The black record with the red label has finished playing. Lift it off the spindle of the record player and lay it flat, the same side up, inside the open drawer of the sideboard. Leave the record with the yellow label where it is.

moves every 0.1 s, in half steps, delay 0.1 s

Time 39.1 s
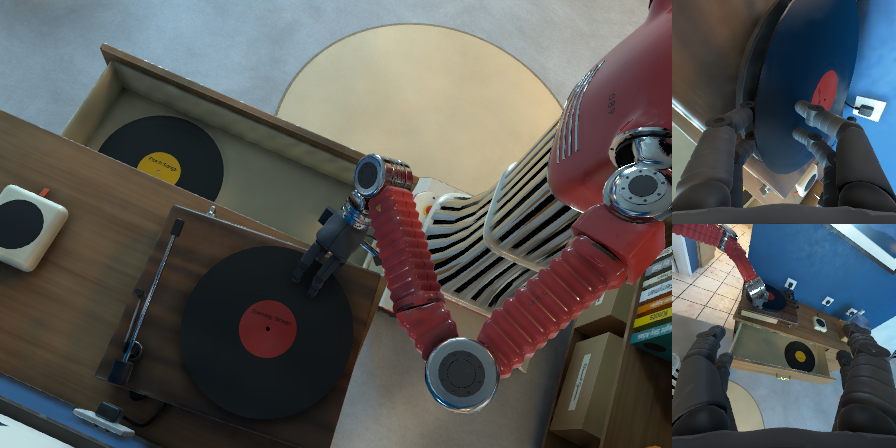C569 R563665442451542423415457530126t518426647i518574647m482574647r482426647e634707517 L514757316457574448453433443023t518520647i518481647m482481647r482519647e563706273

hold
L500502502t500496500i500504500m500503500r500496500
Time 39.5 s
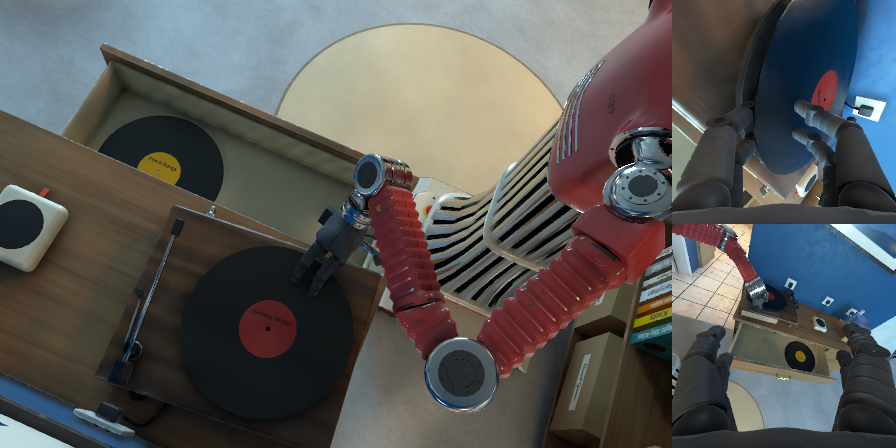C569 R563665442451542423415457530126t518426647i518574647m482574647r482426647e634707517 L514757316457574448453432444020t518517647i518482647m482482647r482517647e563706273

L501494508496500504500t500494500m500505500r500495500
L501486508t500494500m500505500r500495500
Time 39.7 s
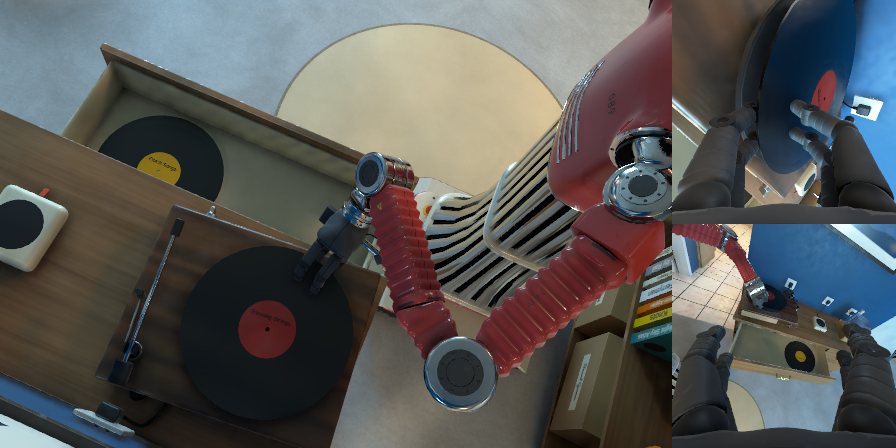C569 R563665442451542423415457530126t518426647i518574647m482574647r482426647e634707517 L515756316456573447453431444014t518513647i518484647m482485647r482514647e563706273

L499478506498500502500t500494500m500499500r500495500
L498464502t500494500m500499500r500494500
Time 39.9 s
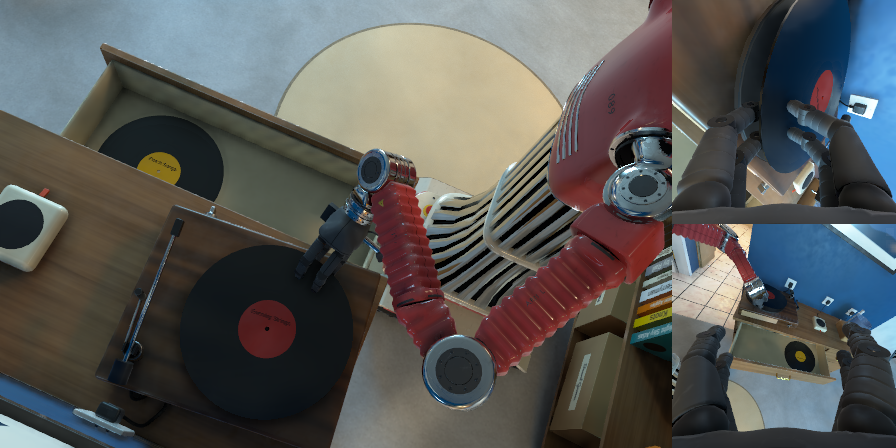C569 R563665442451542423415457530126t518426647i518574647m482574647r482426647e634707517 L515754317455572446454430445011t518509647i518483647m482487647r482511647e562706274

L494450497498500502500r500494500
L489434491t500499499i500502499m500503499r500499499e513442469
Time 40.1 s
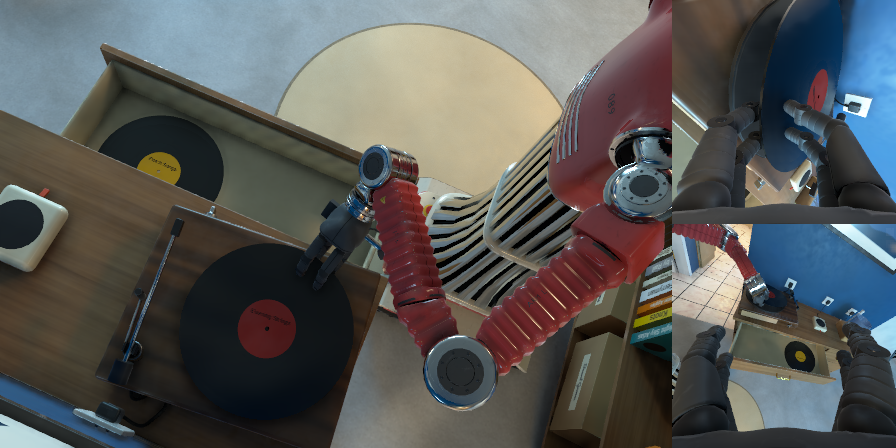C569 R563665442451542423415457530126t518426647i518574647m482574647r482426647e634707517 L514750316455571446455430445008t518506647i518482647m482485647r482508647e562705273

L483424488498500502500t500492495i500515494m500515494r500488494e514422463
L480414482498498502500t500481488i500531484m500531483r500474483e520420460
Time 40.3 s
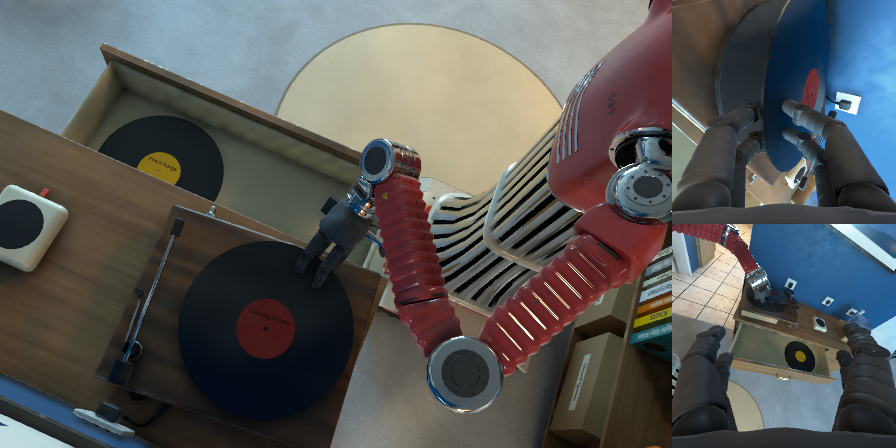C569 R563665442451542423415457530126t518426647i518574647m482574647r482426647e634707517 L514744315454570446455429446007t518505647i518482647m482485647r482506647e562701273

L478416478t500472481i500541473m500542471r500462470e526428462
L475414473498500500500t500471479i500541471m500542468r500461467e532438461
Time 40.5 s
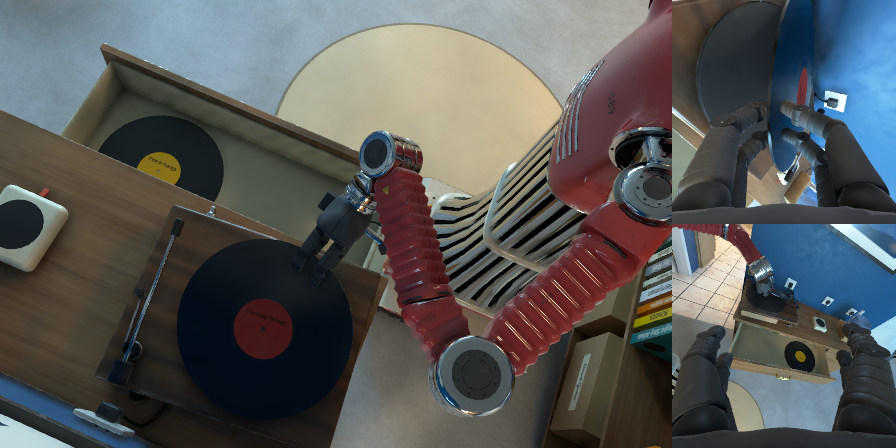C569 R563665442451542423415457530126t518426647i518574647m482574647r482426647e634707517 L511733312454569445456428446000t518502644i518488645m482490645r482503644e561693271

L473418473m500541469e536452459
L471426473498500502500t500473480r500462469e536468463
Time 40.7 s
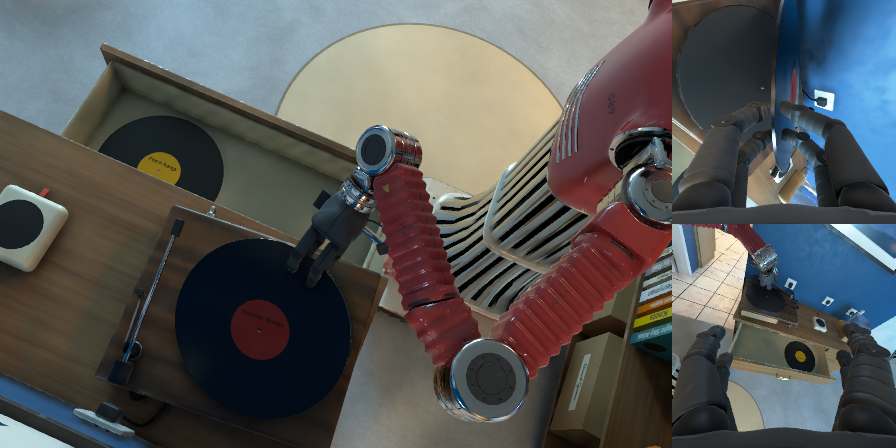C569 R563665442451542423415457530126t518426647i518574647m482574647r482426647e634707517 L508723309454569444456428447000t518501644i518489644m482491645r482503644e562686270

L473436473m500540470r500462468e536476463
L478440480i500539472m500539471e534474467
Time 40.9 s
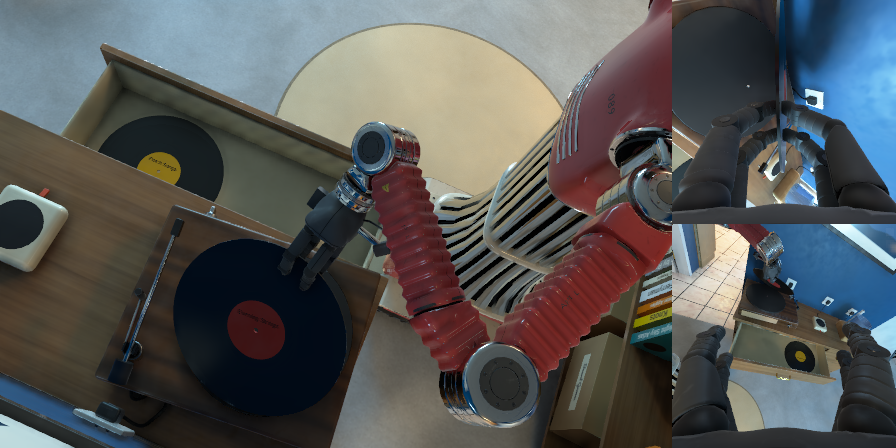C569 R563665442451542423415457530126t518426647i518574647m482574647r482426647e634707517 L506716306454569444456427447000t518502644i518490644m482491644r482503644e563682268

Re484484496 L485444488e531470473
Re482486496 L497454506t500472479i500538474m500539472r500461468e526462479
